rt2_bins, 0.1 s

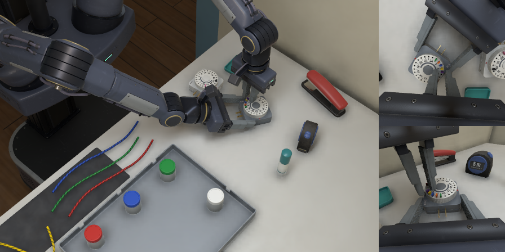R 623 138 823, 54 76 -36, 81 -58 0, 74. L 612 169 855, 0 0 -100, -100 9 0, 14. Camera 1036 -607 1966, -36 44 -82, 77 63 0

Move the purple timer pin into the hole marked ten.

0 128 128 128 128 128 128 107 128 128 128 128 128 127 224
